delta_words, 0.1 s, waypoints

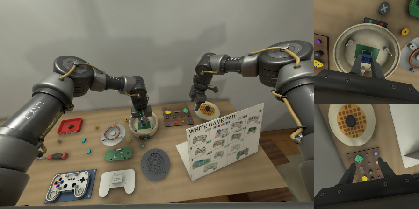R 223 566 484, 0 100 0, 12 0 -99, 64. L -98 635 412, 0 100 -1, -99 0 -12, 27. Base. Camera 700, -1 76 65, 100 2 0

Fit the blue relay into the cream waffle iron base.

R right 1 away 1 tipleft 1 L down 9 ccw 1 close 27 B500500500
